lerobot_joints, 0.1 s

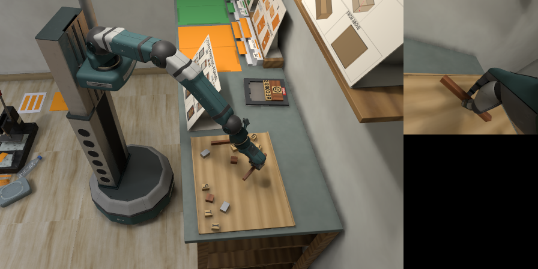R joints 24 72 57 13 10, 755 -283 94, 6 9 -99, 85 -53 0, 1, tips 16 36 124, 16 59 125, 7 44 66. Torso joints 786. Base. Camera 648 -1029 1172, -10 63 -77, 99 16 0
{"j1.pos": 23.8, "j2.pos": 72.4, "j3.pos": 57.0, "j4.pos": 13.1, "j5.pos": 10.4, "grip.pos": 1, "thumb_x.pos": 15.6, "thumb_y.pos": 35.7, "thumb_z.pos": 124.2, "index_x.pos": 15.8, "index_y.pos": 58.6, "index_z.pos": 125.5, "middle_x.pos": 6.7, "middle_y.pos": 43.8, "middle_z.pos": 66.1, "t1.pos": 785.6, "forward.pos": 0.0, "left.pos": 0.0, "turn_left.pos": 0.0}

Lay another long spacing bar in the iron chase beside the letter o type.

{"j1.pos": 23.7, "j2.pos": 72.5, "j3.pos": 56.8, "j4.pos": 13.1, "j5.pos": 10.4, "grip.pos": 0, "thumb_x.pos": 15.4, "thumb_y.pos": 41.8, "thumb_z.pos": 123.2, "index_x.pos": 16.2, "index_y.pos": 53.7, "index_z.pos": 124.5, "middle_x.pos": 6.6, "middle_y.pos": 43.8, "middle_z.pos": 65.9, "t1.pos": 785.5, "forward.pos": -50.9, "left.pos": -1.5, "turn_left.pos": 3.8}
